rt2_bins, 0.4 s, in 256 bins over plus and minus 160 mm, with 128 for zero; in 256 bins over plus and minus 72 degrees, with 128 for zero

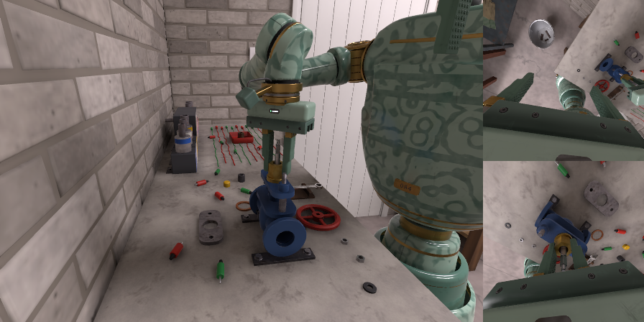R 496 -69 158, 0 0 -100, 48 -88 0, 27. L 513 231 356, 0 0 -100, 0 -100 0, 110. Base. Camera 771 288 334, -45 -82 -35, -88 48 0

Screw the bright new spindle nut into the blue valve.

0 128 128 128 128 128 128 156 128 128 128 128 128 128 0 128 128 128
